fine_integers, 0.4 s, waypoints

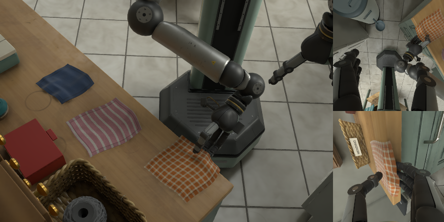R 599 -167 811, 63 -60 -49, -34 35 -87, 28, tips 0 -23 145, 23 22 147, 0 22 147, -23 22 147. L 557 53 1080, 0 0 -100, 0 -100 0, 126, tips 0 76 145, 23 -74 147, 0 -74 147, -23 -74 147. Camera 1133 -310 1740, -58 4 -81, 0 100 5
59894,-16699,81071,-9217,22188,-12916,2780,0,-2310,14491,2303,2248,14673,0,2240,14657,-2303,2161,14653,55718,5323,108016,-31404,8,29,12610,0,7573,14487,2303,-7403,14656,0,-7403,14656,-2303,-7403,14656

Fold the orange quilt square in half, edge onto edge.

59767,-16512,81421,-9177,22145,-12831,2118,0,-2072,14404,2303,2030,14667,0,2117,14659,-2303,2032,14654,55712,5333,108021,-31411,13,6,12610,0,7573,14487,2303,-7403,14656,0,-7403,14656,-2303,-7403,14656
